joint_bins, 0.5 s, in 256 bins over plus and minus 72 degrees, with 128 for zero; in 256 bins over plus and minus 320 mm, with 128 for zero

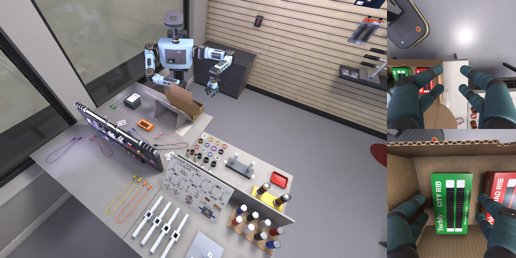R joints 69 0 -88 78 69 -87 23, 419 84 839, 0 0 -100, 58 82 0, 84, tips 19 -50 131, 19 50 132, -19 50 132, -19 -49 132. L joints 105 71 -100 106 96 -92 -90, 451 339 1001, 0 0 -100, 57 82 0, 26, tips 18 21 130, 19 -21 131, -19 -21 131, -19 21 131. Torso joints 694. Base. Camera 1583 186 1930, -62 1 -79, -3 100 3

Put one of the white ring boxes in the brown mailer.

133 156 135 175 137 115 144 191 128 128 128 128 128 128 128 128 128 128 128 128 128 128 128 128 128 128 128 59 128 128 128 128 128 128 128 128 128 128 128 128 128 128 128 128
